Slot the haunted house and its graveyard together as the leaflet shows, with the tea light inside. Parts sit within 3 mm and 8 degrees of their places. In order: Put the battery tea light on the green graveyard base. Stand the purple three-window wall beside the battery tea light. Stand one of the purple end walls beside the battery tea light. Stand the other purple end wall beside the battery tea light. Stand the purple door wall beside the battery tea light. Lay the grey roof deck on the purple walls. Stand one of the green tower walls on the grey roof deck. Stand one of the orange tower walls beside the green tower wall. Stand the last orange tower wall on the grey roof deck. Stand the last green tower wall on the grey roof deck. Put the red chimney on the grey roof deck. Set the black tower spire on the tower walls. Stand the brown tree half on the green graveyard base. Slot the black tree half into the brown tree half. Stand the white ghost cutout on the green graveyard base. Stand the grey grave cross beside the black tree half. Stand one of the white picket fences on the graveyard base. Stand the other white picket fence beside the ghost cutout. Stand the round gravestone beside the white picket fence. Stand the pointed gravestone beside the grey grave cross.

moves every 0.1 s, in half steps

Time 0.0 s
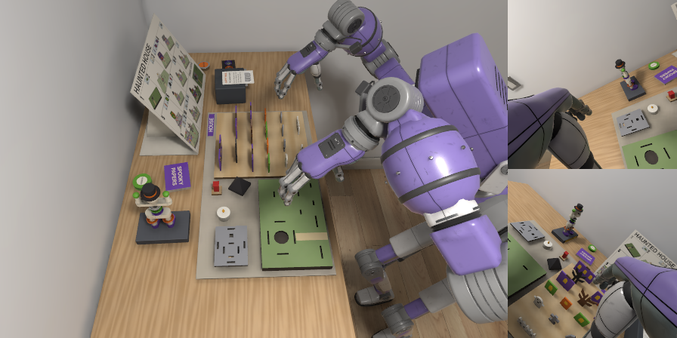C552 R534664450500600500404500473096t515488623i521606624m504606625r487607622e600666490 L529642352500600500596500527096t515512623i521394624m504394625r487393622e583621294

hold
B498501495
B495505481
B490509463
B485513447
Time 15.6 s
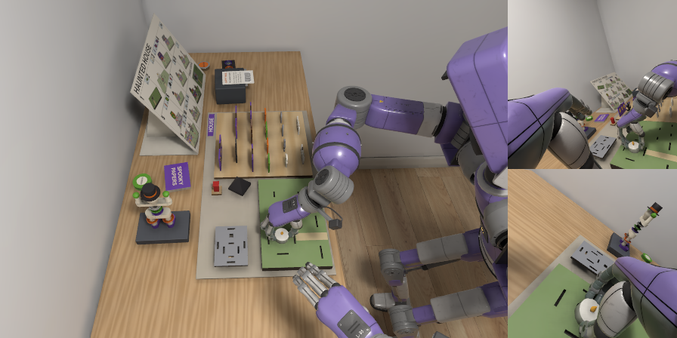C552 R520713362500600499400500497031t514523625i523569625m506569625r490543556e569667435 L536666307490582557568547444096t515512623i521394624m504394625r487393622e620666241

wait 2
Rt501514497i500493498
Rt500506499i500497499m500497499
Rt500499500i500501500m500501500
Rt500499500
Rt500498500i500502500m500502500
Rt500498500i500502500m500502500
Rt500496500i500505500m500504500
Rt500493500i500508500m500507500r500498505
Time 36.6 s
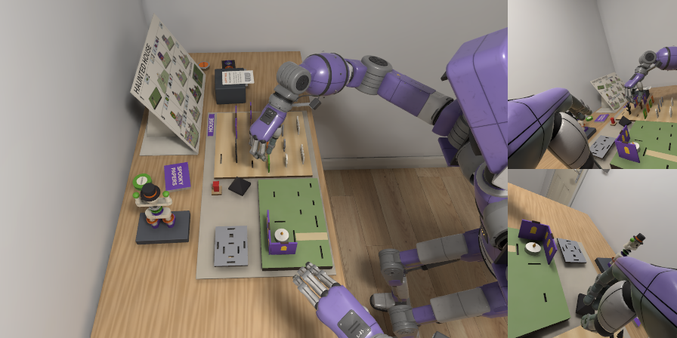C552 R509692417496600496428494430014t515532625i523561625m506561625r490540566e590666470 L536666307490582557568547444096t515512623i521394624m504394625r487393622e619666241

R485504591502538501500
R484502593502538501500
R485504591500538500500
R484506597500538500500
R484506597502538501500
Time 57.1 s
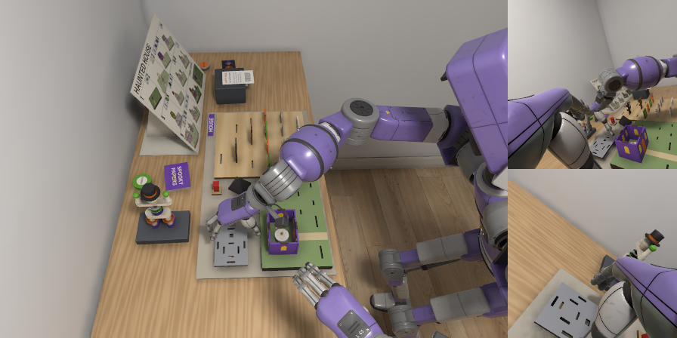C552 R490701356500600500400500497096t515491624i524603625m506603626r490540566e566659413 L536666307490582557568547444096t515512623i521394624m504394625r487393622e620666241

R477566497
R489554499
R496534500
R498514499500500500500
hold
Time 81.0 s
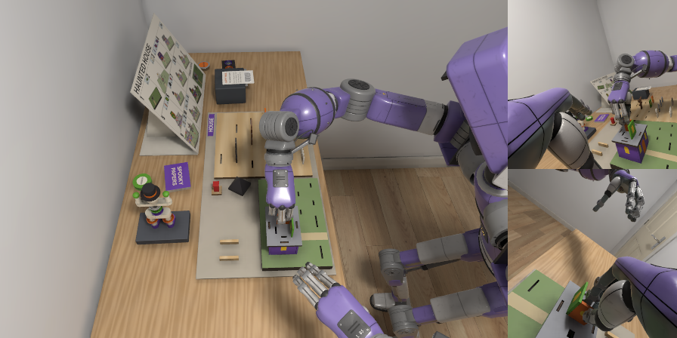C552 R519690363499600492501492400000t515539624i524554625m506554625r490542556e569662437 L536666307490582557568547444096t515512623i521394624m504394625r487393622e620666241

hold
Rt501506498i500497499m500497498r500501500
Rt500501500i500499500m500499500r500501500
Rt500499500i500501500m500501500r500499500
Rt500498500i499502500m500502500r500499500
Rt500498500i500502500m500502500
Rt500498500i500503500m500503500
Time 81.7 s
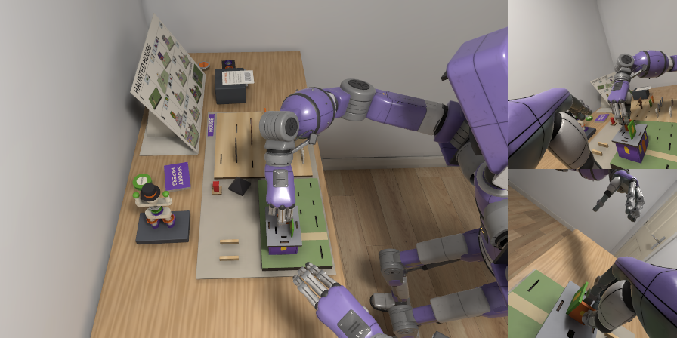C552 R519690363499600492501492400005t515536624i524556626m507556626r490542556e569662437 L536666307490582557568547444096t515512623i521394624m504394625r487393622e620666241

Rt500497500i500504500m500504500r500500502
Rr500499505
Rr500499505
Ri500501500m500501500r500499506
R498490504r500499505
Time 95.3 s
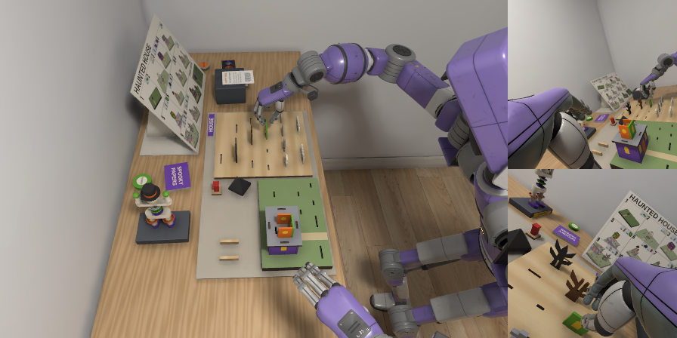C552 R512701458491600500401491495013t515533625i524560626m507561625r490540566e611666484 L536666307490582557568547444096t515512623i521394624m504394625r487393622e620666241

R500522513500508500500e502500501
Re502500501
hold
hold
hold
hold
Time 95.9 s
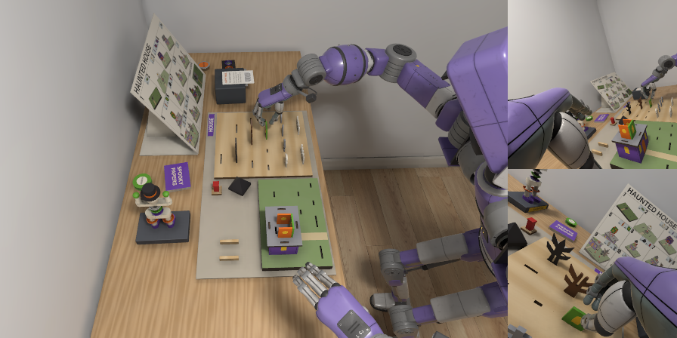C552 R512703459491600500400491498013t515533625i524560626m507561625r490540566e611666484 L536666307490582557568547444096t515512623i521394624m504394625r487393622e620665241

R498512499
R496526498500502500500t500504500i500497500m500497500
R496528498t500506500i500494500m500495500
R498518499m500495500
R500510500t500505500i500494500m500494500
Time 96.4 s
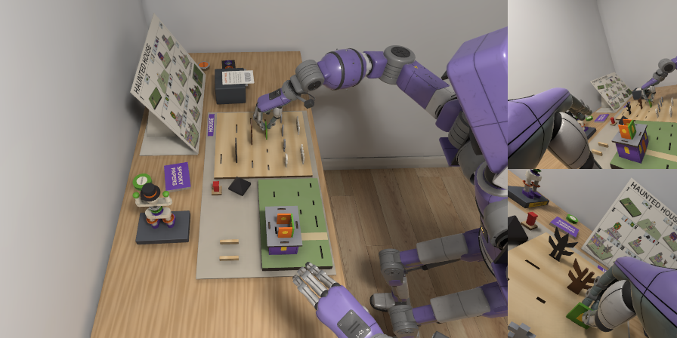C552 R511708459491600500400491498003t515538625i524555626m507556626r490540566e611667484 L536666307490582557568547444096t515512623i521394624m504394625r487393622e620665241

Rt500505500i500495500m500494500
Rt500504499i499498499m499499499
Rt501509496i498497497m499498497r500500498
Rt502514494i498495497m499496496r500500497
Rm500494497
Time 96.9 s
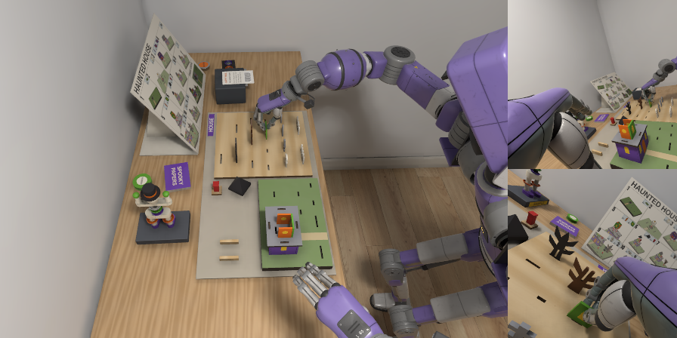C552 R512708459491600500400491499000t515540624i524554625m506555625r490540563e611667484 L536666307490582557568547444096t515512623i521394624m504394625r487393622e620665241

Rt502511496i499493498r500500497
Rr500500497
hold
Rr500501497
hold
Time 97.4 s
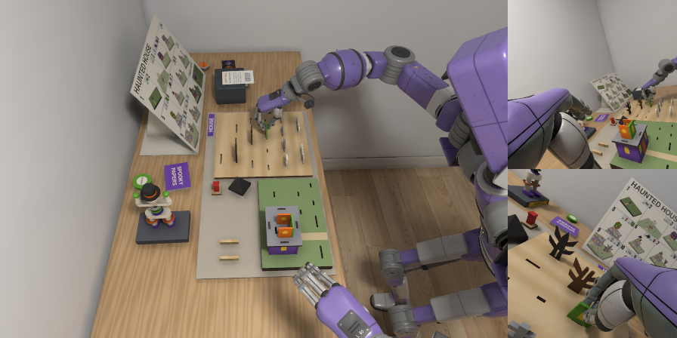C552 R512708459491600500400491499000t515540624i524553625m507555625r490541559e611667484 L536666307490582557568547444096t515512623i521394624m504394625r487393622e620665241

R501496498
R501480494r500501498
R499462484
R496454455
R492454424r500501499
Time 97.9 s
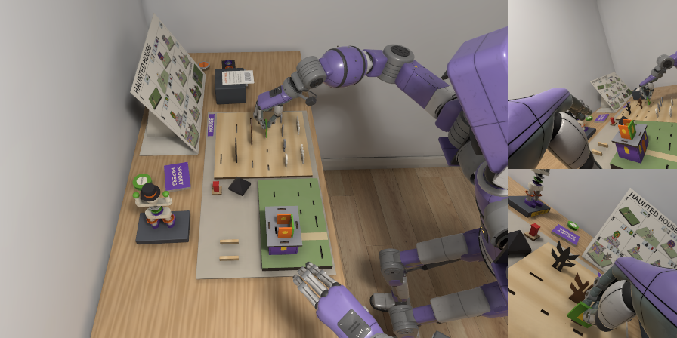C552 R511701453491600500400491499000t515540624i524553625m507554625r490542557e609666483 L536666307490582557568547444096t515512623i521394624m504394625r487393622e620665241

R492460406
R490464396e448478469
R492470397
R493470395
R494472393
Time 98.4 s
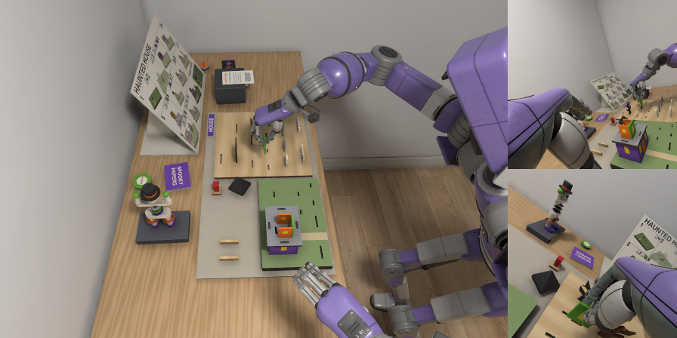C552 R509692426491600500400491499000t515540624i524553625m507554625r490543556e596661475 L536666307490582557568547444096t515512623i521394624m504394625r487393622e620665241

R494476393e446480452
R494478393e445478445
R496478394e449476442
R496478394
R498482395
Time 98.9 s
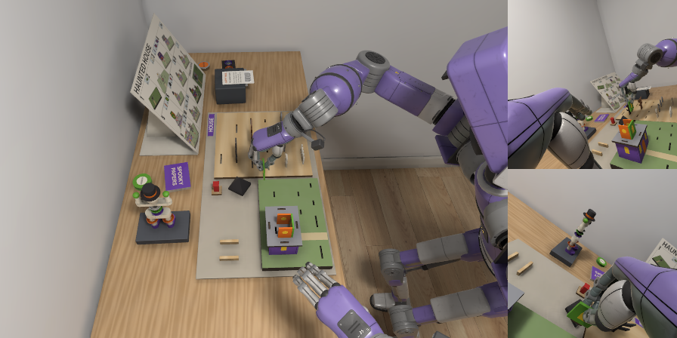C552 R508686397491600500400491499000t515540624i524553625m507554625r490543556e582656460 L536666307490582557568547444096t515512623i521394624m504394625r487393622e620665241

R498484394
R500484394
R503488394e463480418
R506492393e469482416
R511498400e474486419
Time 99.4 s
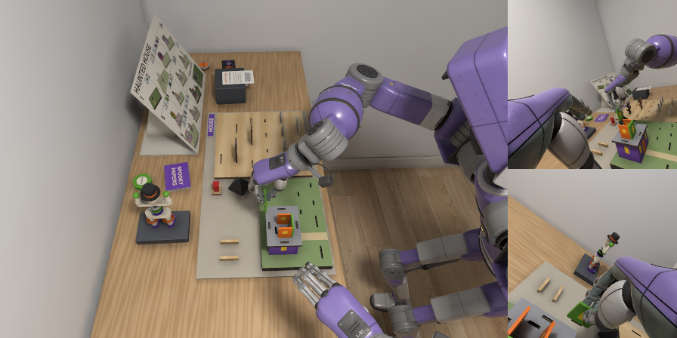C552 R509683369491600500400491498000t515540624i524553625m507554625r490543556e571652439 L536666307490582557568547444096t515512623i521394624m504394625r487393622e620665241

R517506414e483494437
R522514439
R523518464
R514514487
hold
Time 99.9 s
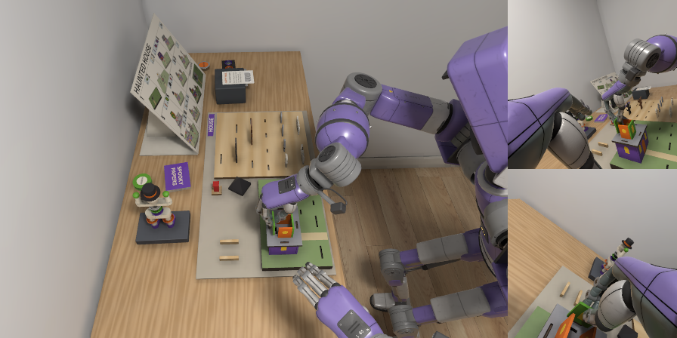C552 R513686358491600500400491499000t515540624i524553625m507554625r490543556e568652429 L536666307490582557568547444096t515512623i521394624m504394625r487393622e620665241

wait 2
R503502499
R507504499499502502500
R509504500499504502500
R511504501501506503500
R508504502
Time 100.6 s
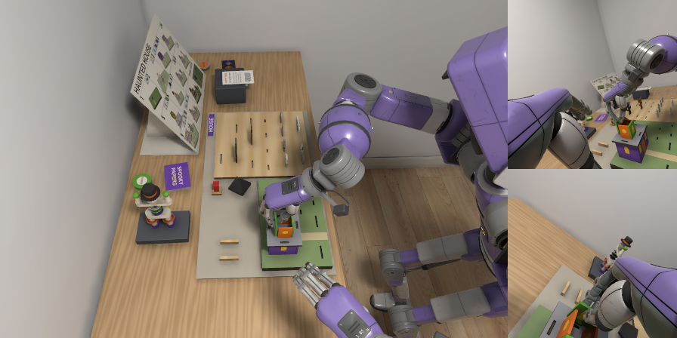C552 R515687358490599500401490501000t515540624i524553625m507554625r490543556e568652429 L536666307490582557568547444096t515512623i521394624m504394625r487393622e620665241

R504506500
R500506500
R500506500
R500506500
R500506500
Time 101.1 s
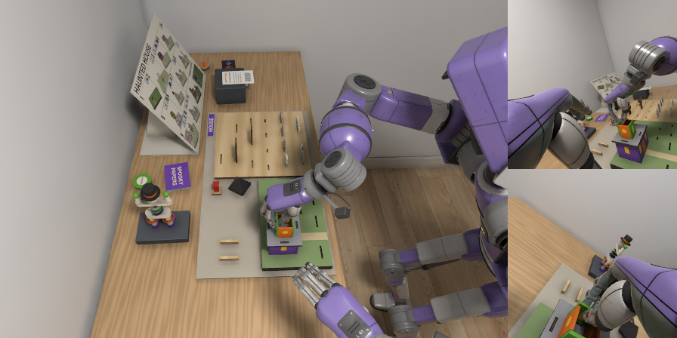C552 R515688358489599501401489502000t515540624i524553625m507554625r490543556e568653429 L536666307490582557568547444096t515512623i521394624m504394625r487393622e620665241

R500506500
R500506500
R500504500
hold
hold
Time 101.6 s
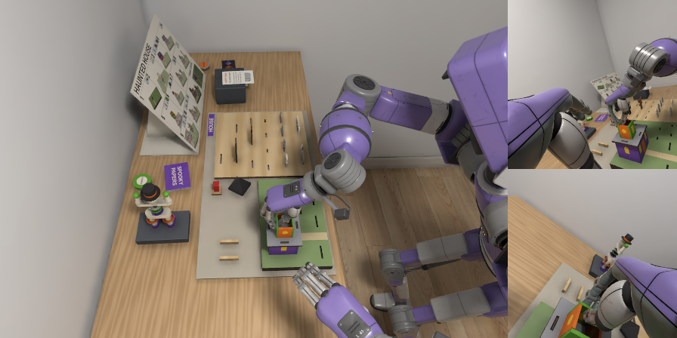C552 R515689358489599501401489502000t515540624i524553625m507554625r490543556e568653429 L536666307490582557568547444096t515512623i521394624m504394625r487393622e620665241

Rt501506498i499497499m499497499
Rt500499500i500499500m500499500
Ri500501500m500501500
Rt500499500i500502500m500502500
Rt500499500i500503500m500503500
Rt500498500i500503500m500503500
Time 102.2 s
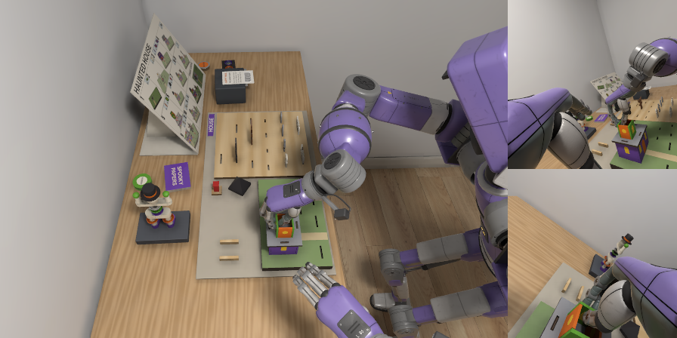C552 R515689358490599501401490502004t515537624i524555626m507556625r490543556e568653429 L536666307490582557568547444096t515512623i521394624m504394625r487393622e620665241

Rt500497500i500504500m500503500
Ri500504500r500498504
Rt500498500r500499505
Rm500501500r500499505
R500492500r500499505
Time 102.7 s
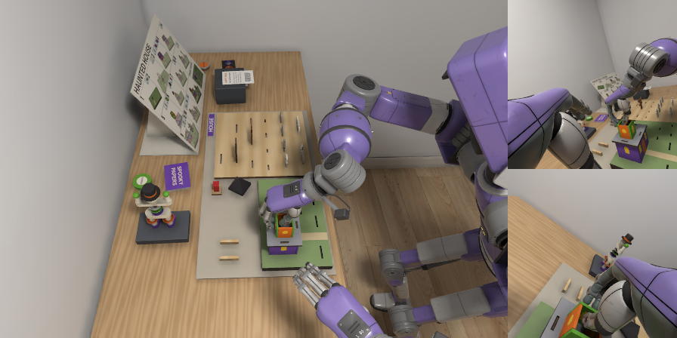C552 R515690358490599501401490502011t514534624i524560626m507560625r490542561e568653429 L536666307490582557568547444096t515512623i521394624m504394625r487393622e620665241

R500478500r500499505
R500466500
R500462500
R500470500
hold
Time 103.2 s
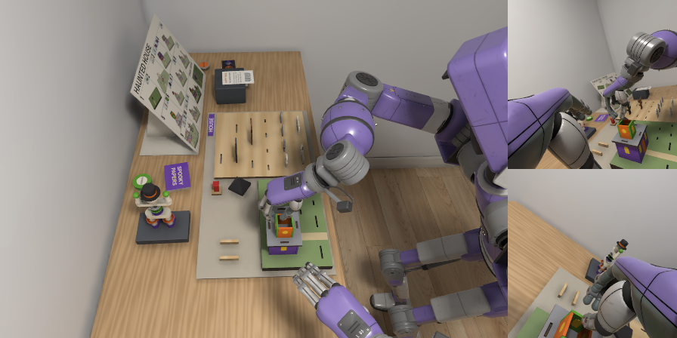C552 R515682358489599501401489502012t515534624i524561626m507560625r490541566e569650428 L536666307490582557568547444096t515512623i521394624m504394625r487393622e620665241

hold
hold
Rt500498501i499502501
Rt500489502i499513502m499493494
Rt500473502i497528502m498482476
Rt501462499i495537498m499483460
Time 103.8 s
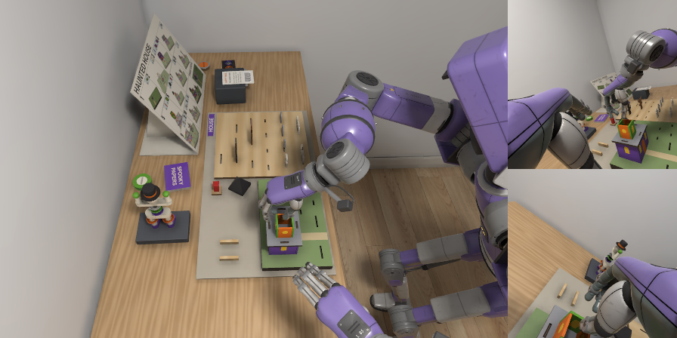C552 R515682358489599501401489502026t514522626i523575628m506551616r490541566e569650428 L536666307490582557568547444096t515512623i521394624m504394625r487393622e620665241

Rt501466497i495531496m500493460
Ri494517496m501500477
Rt500491498
Rm501501496
hold
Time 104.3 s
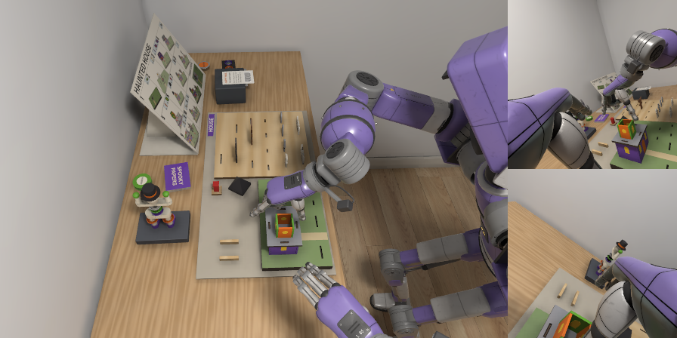C552 R515682358490599501401489502071t515488623i515605624m506543576r490541566e569650428 L536666307490582557568547444096t515512623i521394624m504394625r487393622e620665241

R495496504t500505501i500495501
R486490513t500511501i500489501e504490506
R474492529t500512501i500488501
R459502544498500499500t500513500i500487500
R448514557499498497500t500512500i500487500
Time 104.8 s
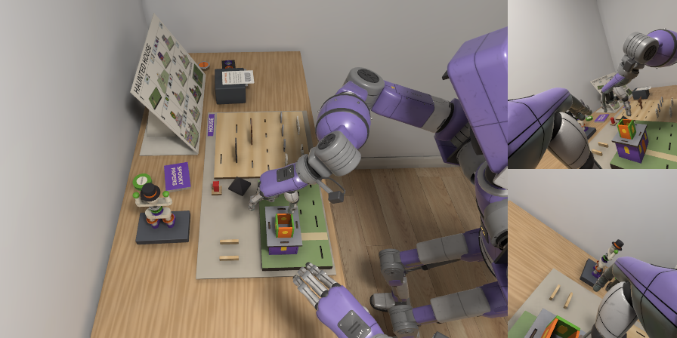C552 R510681363490599500401490502051t515502624i515591625m507544574r490541566e569649432 L536666307490582557568547444096t515512623i521394624m504394625r487393622e620665241

R444524561t500512500i500487500
R444528561499498497500t500513500i500487500
R444532561t500511500i500488500
R445534559t500509500i500490500
R443536563501498498500t500508500i500496500e502520514
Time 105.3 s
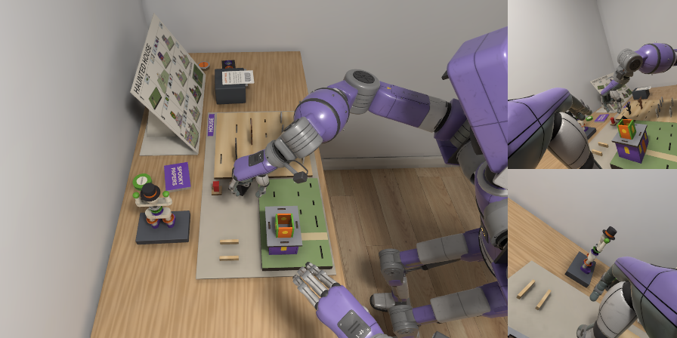C552 R495688379492600500400492500023t515519624i515571625m507544574r490541566e570656438 L536666307490582557568547444096t515512623i521394624m504394625r487393622e620665241

R444536561t500499500i500498500e502516510
R445538559499498497500t500504499i500493499m500500499r500500499e500516504
R446542558t500503500i500499500m499500500r500499500
R447544558500498500500t500505499i500497499
R451542551500498500500t500500501i500502500m500500501r500500501
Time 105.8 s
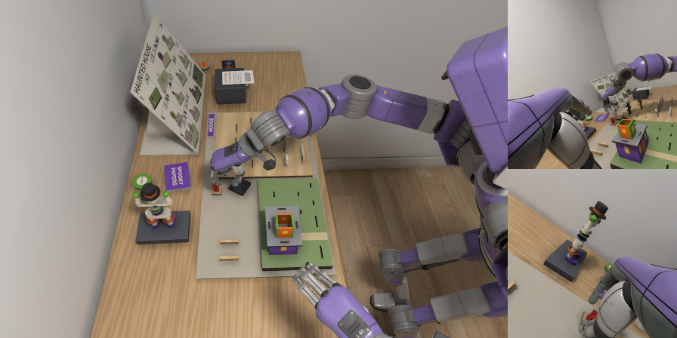C552 R481699395495600500400495498015t515525624i516567625m506544574r490540566e570661438 L536666307490582557568547444096t515512623i521394624m504394625r487393622e620665241

R459540544t499500500
R470536532
R480530521500500500500t500501500
R487522511
hold
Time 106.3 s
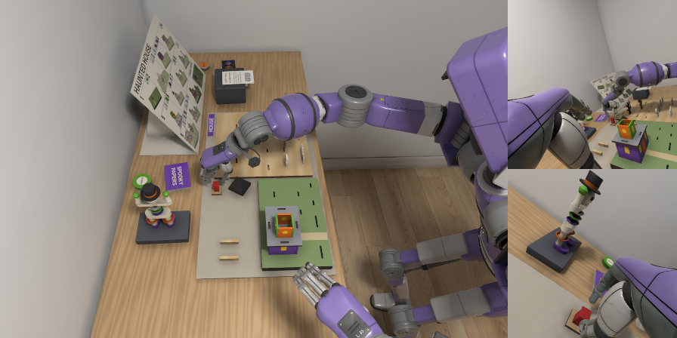C552 R474708403496600499400496497015t515525624i516568625m506544574r490540566e569666435 L536666307490582557568547444096t515512623i521394624m504394625r487393622e620665241

hold
hold
R499514502502498501500
R497526501
R497528501
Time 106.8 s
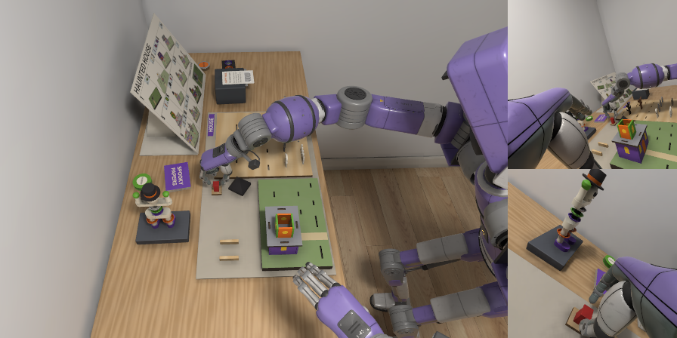C552 R473710403495600500400495496015t515526624i516568625m506544574r490540566e569667435 L536666307490582557568547444096t515512623i521394624m504394625r487393622e620665241

R500518500
hold
R500504500
hold
Rt500505500i499497501
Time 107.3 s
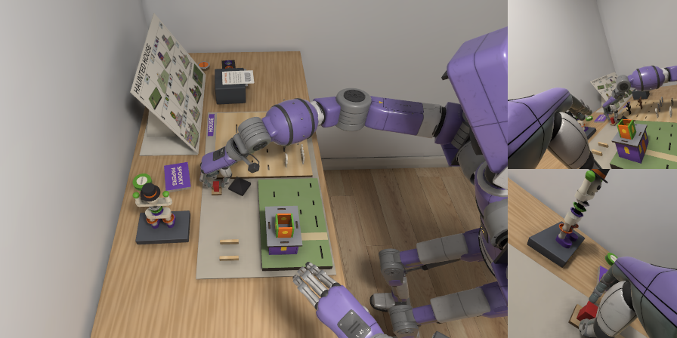C552 R473713403495600500400495497015t515526624i516568625m506544574r490540566e569669435 L536666307490582557568547444096t515512623i521394624m504394625r487393622e620665241

hold
Rt500505500i500496500
Rt500505500i501493500
Rt500505500
Rt500505500i501494500
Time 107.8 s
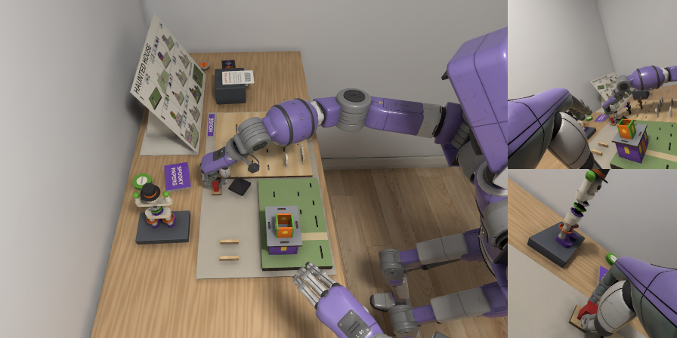C552 R473713403495600500400495497005t515533625i516561626m506544574r490540566e569669435 L536666307490582557568547444096t515512623i521394624m504394625r487393622e620665241

Rt500502499i500497499
Rt501506498i501493498m500500499r500500499
Rt501510496i502489496m500500497r500500497
Rt501512496i502488496
Rt501512496m500500497r500500497
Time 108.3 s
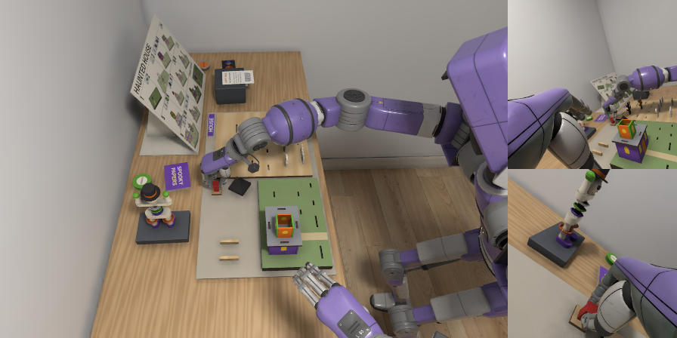C552 R473713403495600500400495497003t515534624i516559626m506544572r490540564e569669435 L536666307490582557568547444096t515512623i521394624m504394625r487393622e620665241

Rm500500497r500500497
R503488499m500500497
R506466496m500500497r500500497
R523448490
R553440476m500500497r500501497e514468543
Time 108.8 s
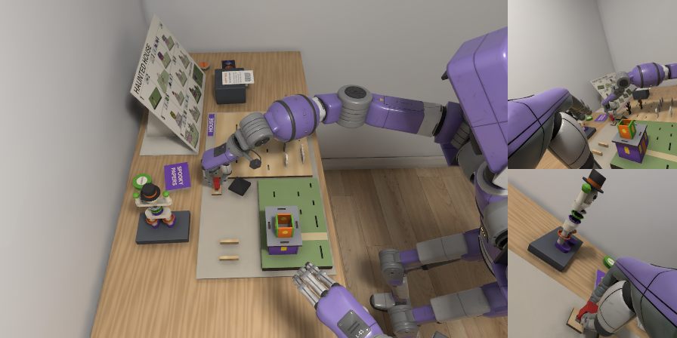C552 R475707402495600500400495497003t515534624i516559626m507544568r490541559e569666437 L536666307490582557568547444096t515512623i521394624m504394625r487393622e620665241

R576444465e520466553
R587448457500500500500m500500497r500501498e524472550
R592454453e517476536
R594460449m500501497r500501498e514478525
R592466444e511474514
